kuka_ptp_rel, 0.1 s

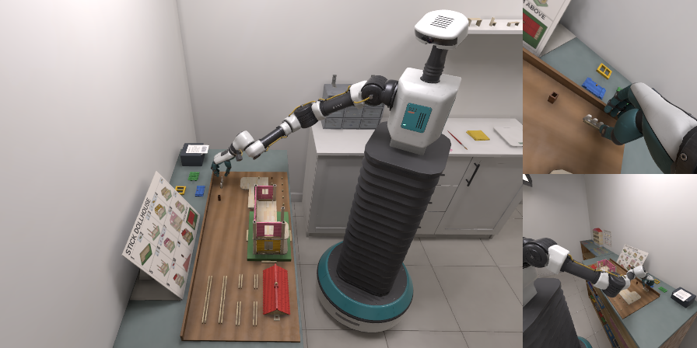R joints -2 57 60 28 -42 53, 335 -755 83, 3 -6 -100, 51 -86 6, 24, tips 15 27 125, 21 66 125, 4 66 125, -12 67 122, -28 69 109. Torso joints 457. Base. Camera 1325 56 1119, -67 -39 -63, -51 86 0

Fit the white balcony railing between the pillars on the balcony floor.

PTP_REL {A1 0.11, A2 -0.15, A3 -0.25, A4 -0.07, A5 0.17, A6 -0.13}
